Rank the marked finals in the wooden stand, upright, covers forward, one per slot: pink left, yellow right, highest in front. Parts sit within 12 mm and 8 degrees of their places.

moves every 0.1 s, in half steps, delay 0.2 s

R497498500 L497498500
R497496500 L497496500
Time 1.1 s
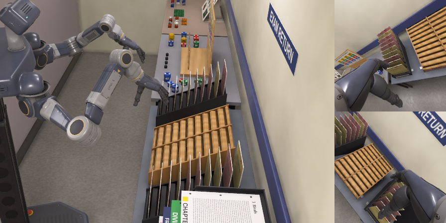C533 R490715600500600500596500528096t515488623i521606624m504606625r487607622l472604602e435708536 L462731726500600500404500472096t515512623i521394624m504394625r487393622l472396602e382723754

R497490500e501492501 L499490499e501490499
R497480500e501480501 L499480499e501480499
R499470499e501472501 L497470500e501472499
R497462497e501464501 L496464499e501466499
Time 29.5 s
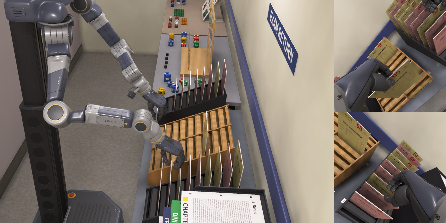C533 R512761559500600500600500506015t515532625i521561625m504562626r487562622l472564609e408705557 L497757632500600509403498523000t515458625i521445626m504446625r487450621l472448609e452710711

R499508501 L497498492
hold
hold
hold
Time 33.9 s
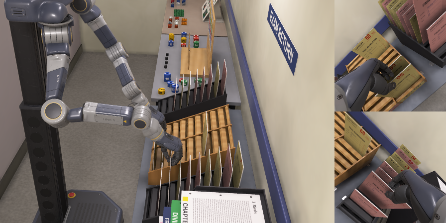C533 R512751559500600501599500513000t515541624i521555625m504553625r487550622l473550609e409701553 L496774633500600499403500523014t515467625i521438626m504439625r487438622l472437609e445714715

R506470551 L518448551
R504482568 L524464570
R503492583e519508512 L530478586r501500500e472506550
R501496592e522510514 L534486594500498500500e469504550
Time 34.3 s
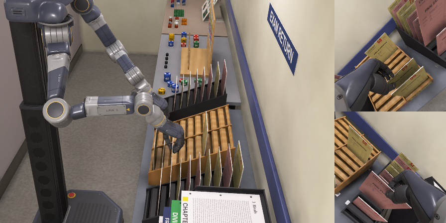C533 R514744570500600501599500513000t515541624i521555625m504553625r487550622l473550609e411701553 L500762644500600499403500523014t515467625i521439626m504439625r487438622l472436609e442715723

R502494596e528512520 L532488596e469502547
R504494598e534514522 L532488596e473500543
R504496598e540512525 L535488596500498500500e475496540
R507494597e545508527 L535490596e482492538
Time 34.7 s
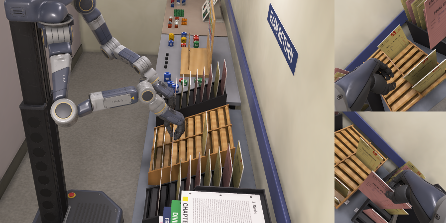C533 R515743591500600501599500513000t515541624i521555625m504553625r487550622l473550609e417703557 L508759665500600499402500522014t515468625i521439626m504439625r488438622l472436609e434716734

R511494596t500510496r500498499e551506530 L535490596503496500500e487488539
R515496594e557502529 L534488597e492486539
R518496594e563498532 L532488596500498500500e495484539
R521494594e566492537 L534488594500498500500e498480538
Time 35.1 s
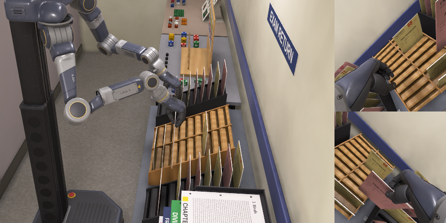C533 R517742612500600501599500513000t515541624i521555625m504552625r487550621l473550609e428705564 L516757686500600500402500520014t515468625i521439626m504439625r488438622l472436609e430714743

R524492594499500499500e570488541 L534488594e504478538
R526494593497500500500e572484548 L534488594500498500500e505476537
R527496596497500500500e573480557 L534488594500496500500e509474535
R525496598496500499500e570474563 L534488594
